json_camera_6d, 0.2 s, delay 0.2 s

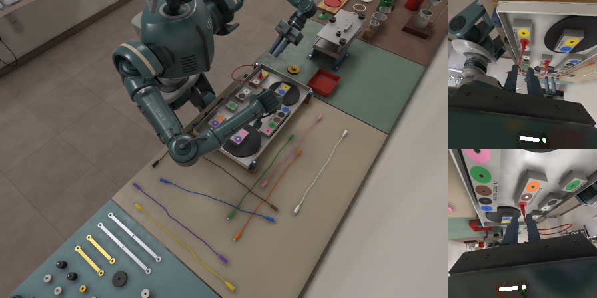R 157 -184 1039, 9 -16 98, -99 -12 7, 17. L 214 -411 1133, -58 73 36, 61 68 -41, 19. Base. Camera 924, 0 -52 -86
{"right": {"position": [0.157, -0.184, 1.039], "rotation": [-0.106, 0.979, 0.174, -0.990, -0.120, 0.075], "gripper": 0.017}, "left": {"position": [0.214, -0.411, 1.133], "rotation": [0.543, 0.019, 0.840, 0.609, 0.680, -0.409], "gripper": 0.019}, "base": [0.000, 0.000, 0.000]}

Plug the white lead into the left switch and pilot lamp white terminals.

{"right": {"position": [0.158, -0.125, 1.007], "rotation": [-0.121, 0.992, -0.033, -0.990, -0.118, 0.079], "gripper": 0.032}, "left": {"position": [0.258, -0.396, 1.104], "rotation": [0.666, -0.122, 0.736, 0.584, 0.698, -0.413], "gripper": 0.032}, "base": [0.000, 0.000, 0.000]}
